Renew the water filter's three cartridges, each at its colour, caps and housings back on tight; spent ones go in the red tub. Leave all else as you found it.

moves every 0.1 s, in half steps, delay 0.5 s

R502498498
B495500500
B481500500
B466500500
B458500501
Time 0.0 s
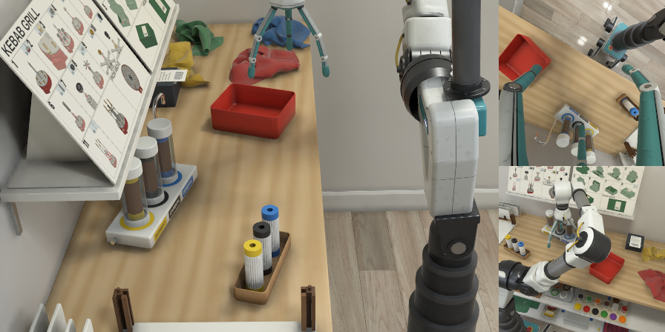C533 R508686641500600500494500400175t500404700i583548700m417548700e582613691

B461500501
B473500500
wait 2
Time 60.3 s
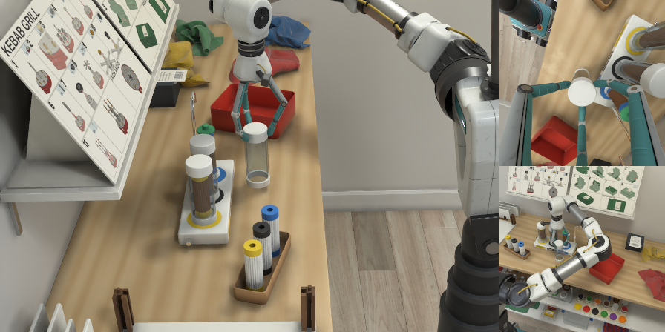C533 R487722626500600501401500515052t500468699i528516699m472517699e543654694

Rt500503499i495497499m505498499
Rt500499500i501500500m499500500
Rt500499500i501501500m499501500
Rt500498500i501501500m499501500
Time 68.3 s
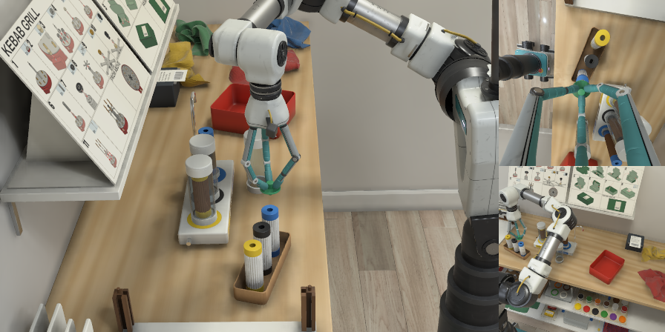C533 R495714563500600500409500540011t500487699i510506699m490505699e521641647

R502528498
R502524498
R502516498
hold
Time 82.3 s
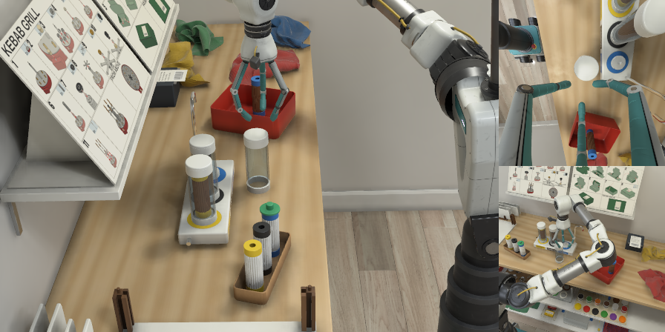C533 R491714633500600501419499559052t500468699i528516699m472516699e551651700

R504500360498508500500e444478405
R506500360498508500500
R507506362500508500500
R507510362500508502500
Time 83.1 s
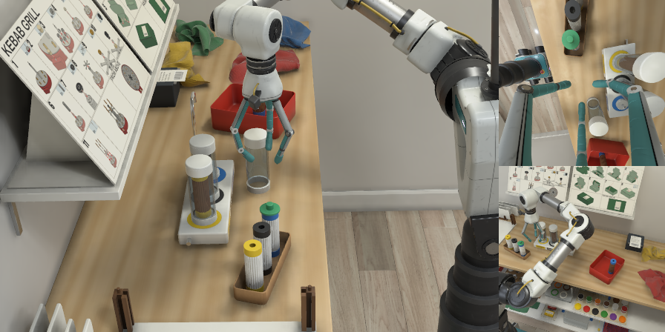C533 R493714587500600500425500567052t500468699i528516699m472516699e531640670

R501516478e490512489
Re495506497
hold
hold
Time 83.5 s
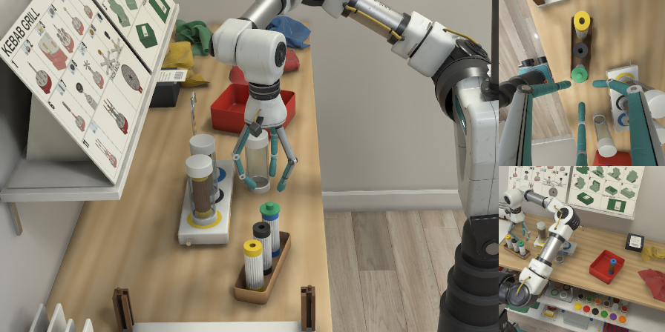C533 R494717566500600501429500570052t500468699i528516699m472516699e523639651

hold
hold
R502512498
R504528497
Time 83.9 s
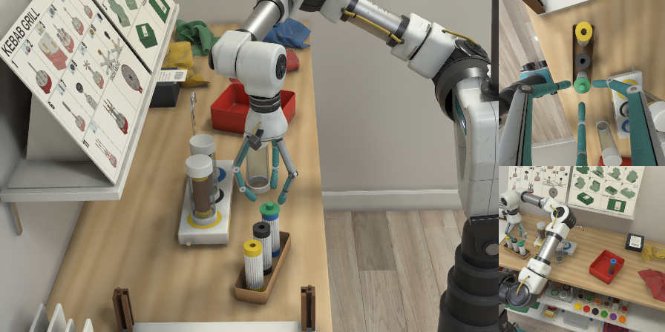C533 R494720562500600500430500571052t500468699i528516699m472516699e522640646

R504550499
R502564498
R502560498
R502548498
R502528498
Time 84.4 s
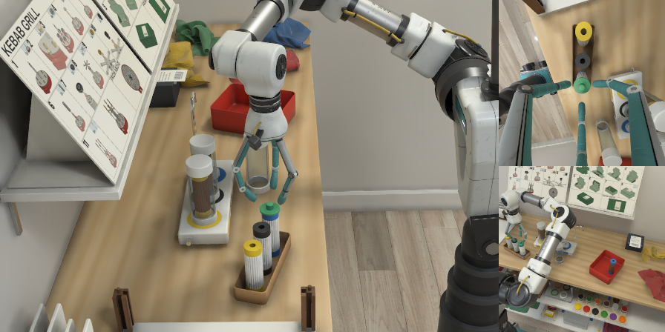C533 R494721562500600500430500571052t500468699i528516699m472516699e522640646

hold
hold
hold
hold
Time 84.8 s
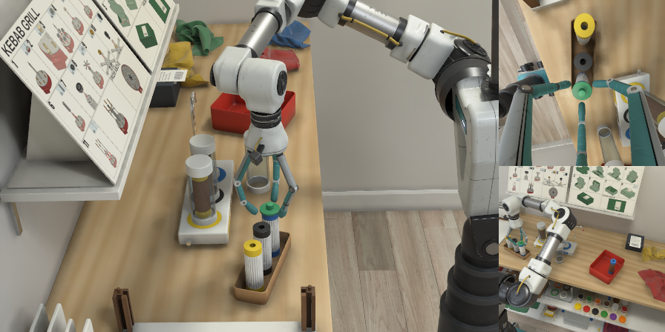C533 R494730562500600500430500571052t500468699i528516699m472516699e519644646

Rt500504500i496498500m505498500
Rt500510500i491495500m509495500
Rt500511500i490495500m510494500
Rt500502500i496498499m504498499
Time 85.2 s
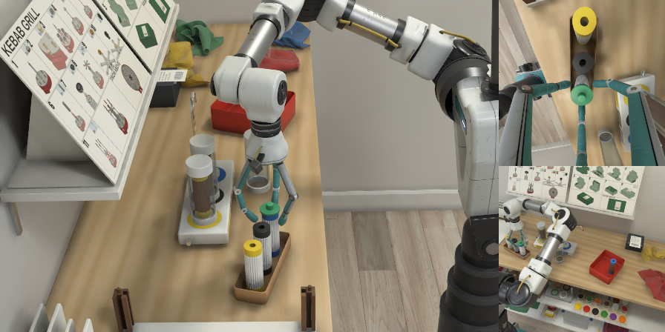C533 R494734562500600500430500571052t500468699i528516699m472516699e518646646

Rt500505498i492495497m509495497
Rt500510497i487492496m514492495
R502490498m512493496
R504474497i488494497
R502458498m512493496
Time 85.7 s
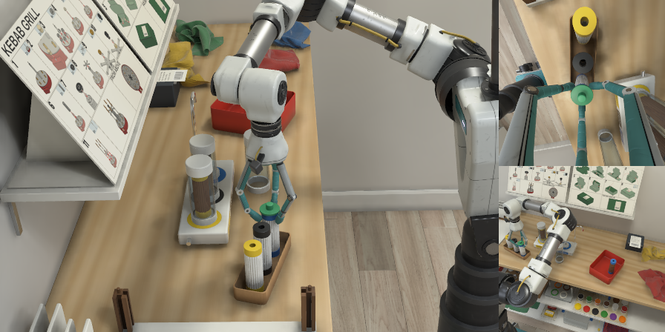C533 R494734562500600500430500571034t500477699i520512699m480512700e518646646

R502446498i489493496
R500438502
R495430509500502500500e518472510
R488420528
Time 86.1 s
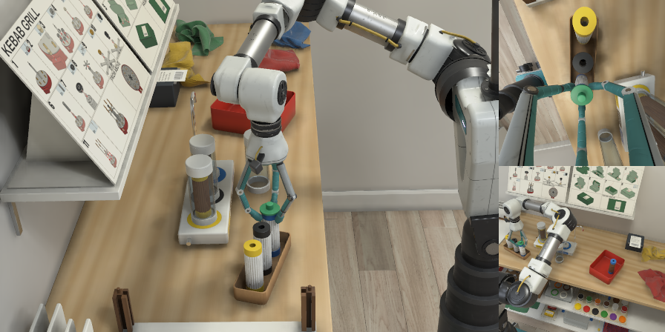C533 R494733562500600500430500571031t500478698i519511699m481511699e518646646

R476408548
R467402567502502500500
R459402581502504500500
R456406587
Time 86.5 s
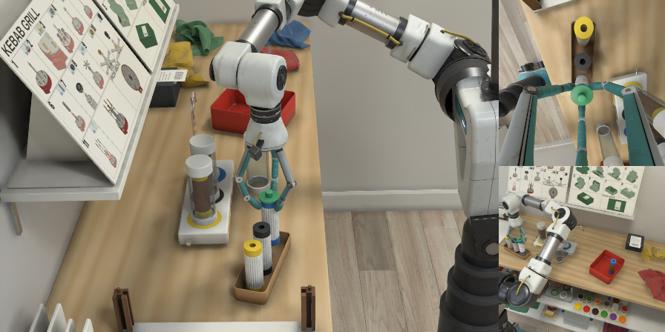C533 R494725562500600500430500571031t500478698i519511699m481511699e520643647

R454410589500504500500e529484544
R453414594e528484540
R451418594
R451420596502502502500
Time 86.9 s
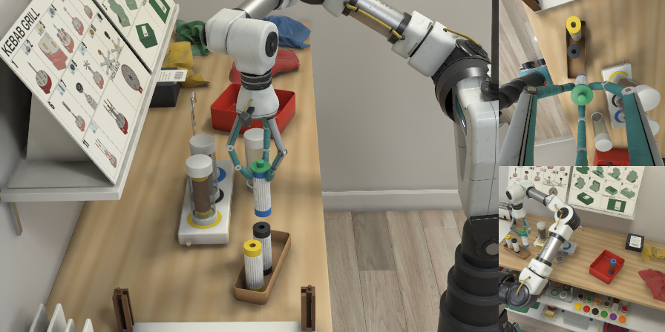C533 R489710571500600500431500572031t500478698i519511699m481511699e524638652

R449424598502504500500
R448432602
R446444607502504500500
R445468609e509506521
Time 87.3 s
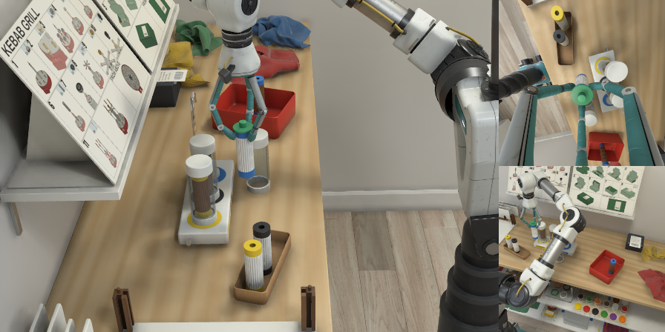C533 R481695586500600499432501574031t500478698i519511699m481511699e529635660

R445500609502504502500
R449538598
R459576579
R470606557500502502500
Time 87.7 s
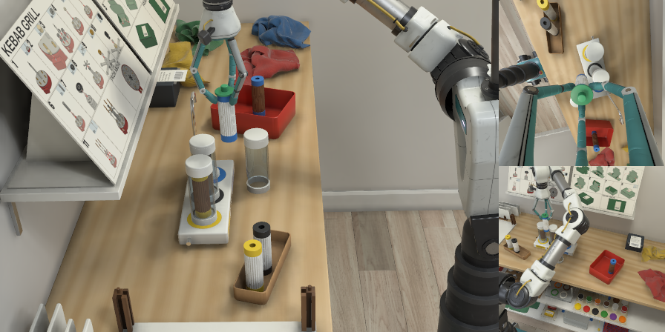C533 R471683603501600499434501575031t500478698i519511699m481511699e532634664

R483622537
R491620520500504500500e497550539
R497608507i489492496
R500584500
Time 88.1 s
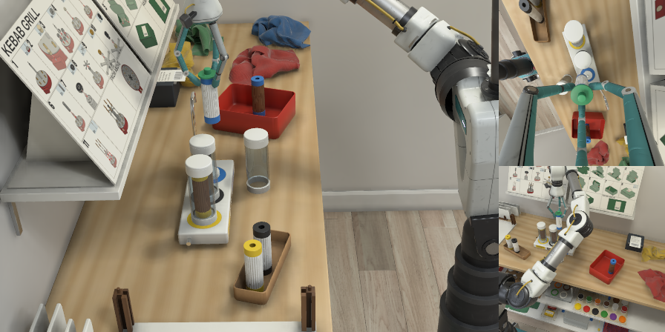C533 R462684621500600500435500576031t500478698i519511699m481511699e533636668

R504554497
R504528499
R504510497500500502500
hold
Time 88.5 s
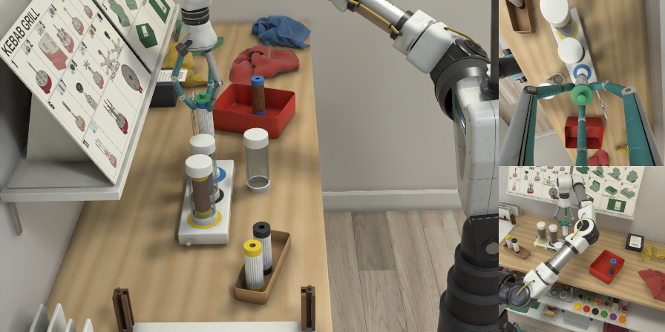C533 R458705628500600500436500577031t500478698i519511699m481511699e532645676

hold
hold
R502496498
hold
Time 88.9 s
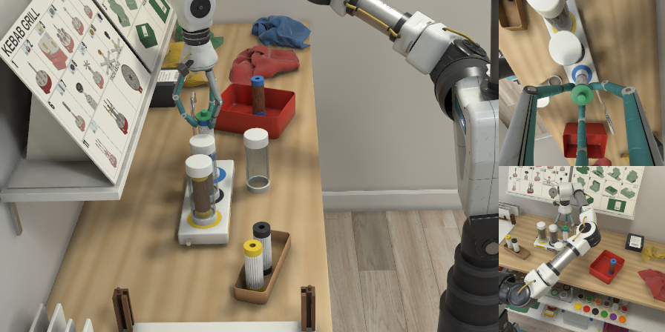C533 R458714628500600500437500577031t500478698i519511699m481511699e531649678

hold
R502506498
R501514496
R501520496
R501522496
R502522498
R502522500
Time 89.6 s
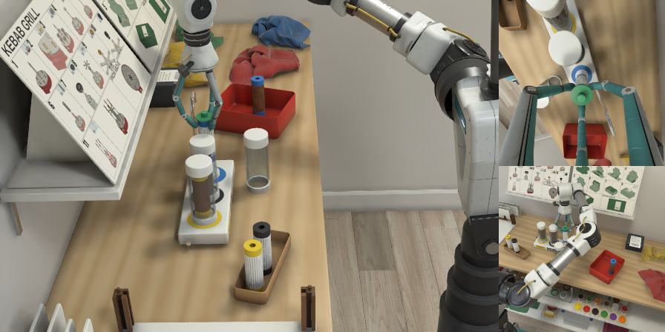C533 R458714628500600500436500577031t500478698i519511699m481511699e531649679

R504524499
R504524499
hold
R502506498
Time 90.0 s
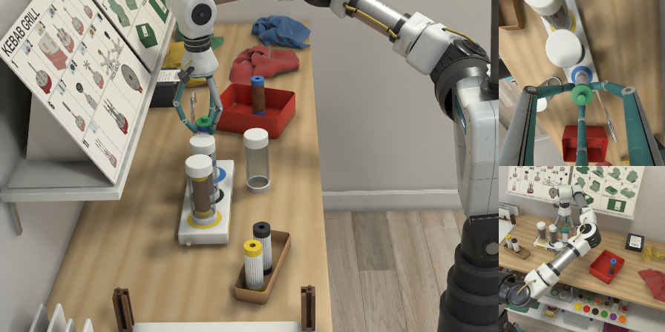C533 R458718627500600500436500577031t500478698i519511699m481511699e531650679

R502500498
hold
hold
Rt500504499i494496498m506497498
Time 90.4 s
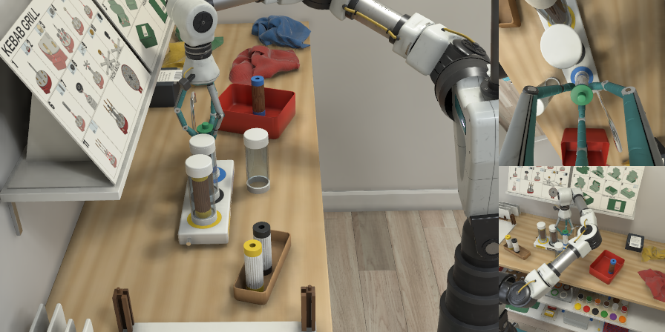C533 R458723628500600500436500577031t500478698i519511699m481511699e531652680

R502498498t500500501i500500501m500500501
Rt500499500i501500500m499500500
Rt500499500i501501500m499501500
Rt500498499i502501499m499501499
Rt500497500i502501500m498501500
Rt500491500i508505500m492504500
Rt500486501i512507501m488507501
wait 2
